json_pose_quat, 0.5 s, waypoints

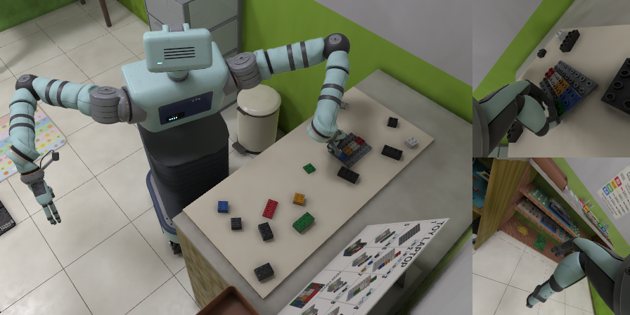R 263 -499 822, 0 1 -100, 100 0 0, 81, tips 13 -10 103, 18 89 104, 3 90 105. L 431 433 841, 0 0 -100, 31 -95 0, 0, tips 15 -34 89, 16 -42 91, 5 -37 57. Base. Camera 1049 -216 1892, -55 24 -80, 41 91 0
{"right": {"position": [0.263, -0.499, 0.822], "rotation": [0.003, -0.707, -0.707, -0.001], "gripper": 0.081, "thumb": [0.013, -0.010, 0.103], "index": [0.018, 0.089, 0.104], "middle": [0.003, 0.090, 0.105]}, "left": {"position": [0.431, 0.433, 0.841], "rotation": [0.002, -0.988, -0.158, 0.000], "gripper": 0.000, "thumb": [0.015, -0.034, 0.089], "index": [0.016, -0.042, 0.091], "middle": [0.005, -0.037, 0.057]}, "base": [0.000, 0.000, 0.000]}

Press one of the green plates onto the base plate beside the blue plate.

{"right": {"position": [0.264, -0.499, 0.823], "rotation": [0.001, -0.707, -0.707, 0.000]}, "left": {"position": [0.431, 0.433, 0.829], "rotation": [0.001, -0.987, -0.161, 0.003], "thumb": [0.018, -0.052, 0.078], "index": [0.020, -0.025, 0.078], "middle": [0.005, -0.037, 0.054]}}
